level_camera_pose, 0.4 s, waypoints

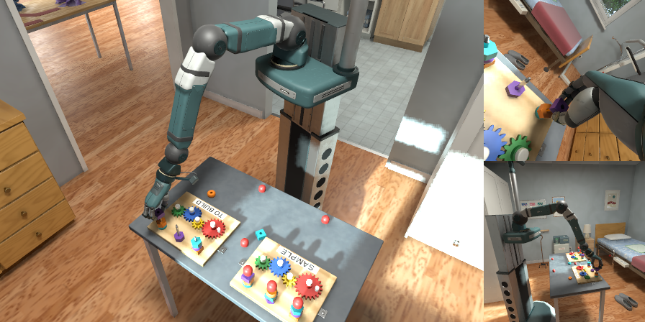R -306 918 749, -13 99 10, -59 0 -80, 25, tips 14 25 124, 21 66 125, 4 65 125. Base. Camera 1020, -1 67 74, 100 2 0
R424729437487599510441500420025t500500500i500500500m500500500 B500500500

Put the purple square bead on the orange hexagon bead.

R424731437487599510441500420010t501512497i499494499m500495498
